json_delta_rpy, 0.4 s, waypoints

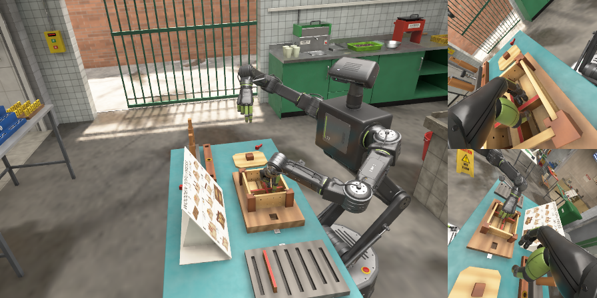R 403 -272 307, 0 0 -100, 50 87 0, 46, tips 15 16 124, 24 77 125, 6 77 125, -10 40 66, -21 39 59. L 437 19 83, 3 1 -100, 27 96 2, 20, tips 16 -29 124, 24 -64 126, 6 -64 125, -10 -41 66, -21 -39 59. Base. Camera 997 945 903, -30 -82 -49, -92 38 -6

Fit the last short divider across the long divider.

{"right": {"position": {"x": -0.2, "y": -0.4, "z": 0.2}, "rotation": {"roll": 0.0, "pitch": -0.5, "yaw": 0.0}, "thumb": {"thumb_x": 0.0, "thumb_y": -0.7, "thumb_z": 0.0}, "index": {"index_x": 0.0, "index_y": 0.2, "index_z": 0.0}, "middle": {"middle_x": 0.0, "middle_y": -0.1, "middle_z": 0.0}, "ring": {"ring_x": 0.0, "ring_y": 0.0, "ring_z": 0.2}, "little": {"little_x": -0.2, "little_y": 0.3, "little_z": -1.0}}, "left": {"position": {"x": 9.9, "y": 15.7, "z": 58.0}, "rotation": {"roll": -0.3, "pitch": 0.3, "yaw": -0.5}, "grip": 0.21, "thumb": {"thumb_x": 0.0, "thumb_y": -0.1, "thumb_z": 0.0}, "index": {"index_x": 0.0, "index_y": -0.5, "index_z": 0.1}, "middle": {"middle_x": 0.1, "middle_y": -0.2, "middle_z": 0.5}, "ring": {"ring_x": 0.0, "ring_y": 0.8, "ring_z": -0.2}, "little": {"little_x": 0.4, "little_y": -0.1, "little_z": 0.2}}, "base": {"forward": 0.1, "left": -0.1, "turn_left": 0.0}}
